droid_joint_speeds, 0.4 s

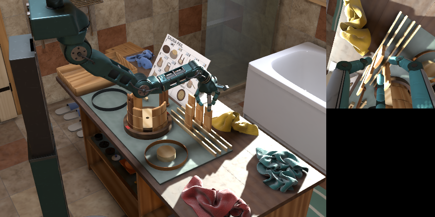R joints -6 42 61 8 -59 168, 677 77 1024, 7 2 -100, -96 -28 -7, 48, tips 0 -32 152, 28 16 153, -28 16 152. Torso joints 825. Base. Camera -20 -1516 2184, 23 79 -56, 96 -29 -1

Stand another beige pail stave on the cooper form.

[0.00, -0.01, -0.08, 0.01, 0.09, -0.01, 0.72, 0.000, 0.013, 0.000, -0.016, -0.008, -0.003, 0.010, -0.005, 0.000, 0.000, 0.000, 0.000, 0.000]
